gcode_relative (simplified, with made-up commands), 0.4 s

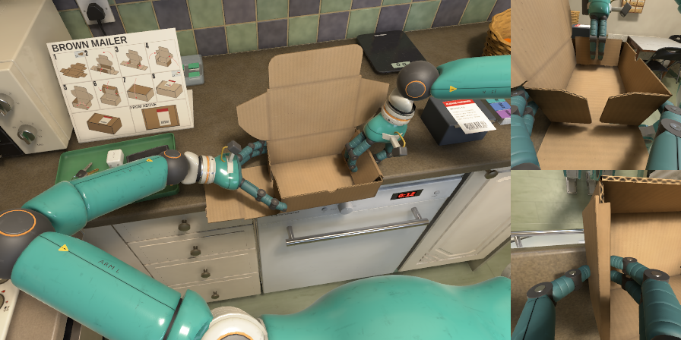R 457 -109 982, -1 25 -97, -3 97 25, 22, tips 0 -14 142, 12 25 147, -12 25 146. L 449 104 999, 3 -94 -35, -100 -4 0, 126, tips 0 91 136, 12 -89 137, -12 -86 140. Base. Camera -15 184 1617, 62 -5 -79, -14 -99 -5

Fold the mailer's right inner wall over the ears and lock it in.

T1 G91 G1 X0.3 Y-0.8 Z0.0 A6.7 B0.4 C-0.1 S6.2
T1 M100 (thumb) 0.0 1.1 -0.7
T1 M100 (index) 0.0 -4.2 -3.1
T1 M100 (middle) 0.0 -5.2 -2.4
T2 G91 G1 X0.0 Y0.0 Z0.0 A0.0 B0.0 C0.0 S125.6
